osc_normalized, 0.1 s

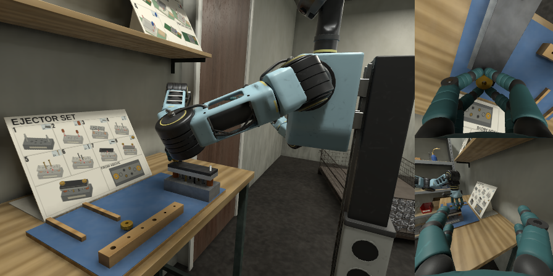R 473 -321 1157, 46 89 -7, 89 -46 2, 112, tips 19 -66 131, 19 66 131, -19 66 131, -19 -66 131. L 475 115 987, 0 0 -100, -39 92 0, 0, tips 19 8 130, 19 -8 131, -19 -7 131, -19 9 131. Base. Camera 5 774 1226, 46 -87 -20, -88 -47 4

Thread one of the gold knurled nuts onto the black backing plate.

[0.000, 0.000, 0.000, 0.000, 0.000, 0.000, -1.00, 0.000, 0.000, 0.000, 0.000, 0.000, 0.000, 0.000, 0.000, 0.000, 0.000, 0.000, 0.000, 0.001, 0.001, -0.005, -0.001, 0.000, -0.271, 1.00, 0.000, 0.000, 0.000, 0.000, 0.000, 0.000, 0.000, 0.000, 0.000, 0.000, 0.000, 0.000, 0.000, 0.000, 0.000]
